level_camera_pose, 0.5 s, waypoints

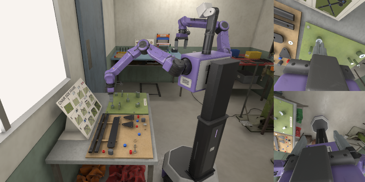R 388 238 1455, 0 100 0, 88 0 47, 94. L -202 612 1161, 0 100 0, -17 0 99, 5. Base. Camera 702, 0 41 91, 100 -1 0
R597560614500600500588500547094 L449653540500600500483500599005 B500500500

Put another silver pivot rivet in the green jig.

L449655540500600500483500599000
